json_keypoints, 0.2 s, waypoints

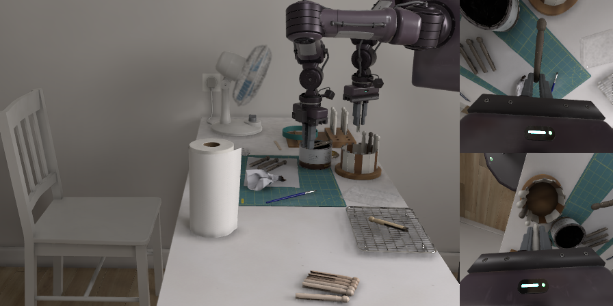R 342 -32 162, 1 0 -100, 43 90 0, 12. L 402 193 127, 0 0 -100, -95 31 0, 11. Base. Camera -503 1811 687, 57 -76 -31, -80 -60 0
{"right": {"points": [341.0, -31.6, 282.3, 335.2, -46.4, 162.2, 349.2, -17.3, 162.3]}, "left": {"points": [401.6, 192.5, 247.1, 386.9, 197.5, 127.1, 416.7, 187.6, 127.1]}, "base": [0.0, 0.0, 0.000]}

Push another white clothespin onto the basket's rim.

{"right": {"points": [340.6, -32.0, 287.4, 331.8, -35.2, 167.3, 351.0, -28.3, 167.5]}, "left": {"points": [402.3, 193.5, 247.2, 393.0, 195.6, 127.1, 412.0, 189.4, 127.2]}, "base": [0.2, 0.0, 0.000]}
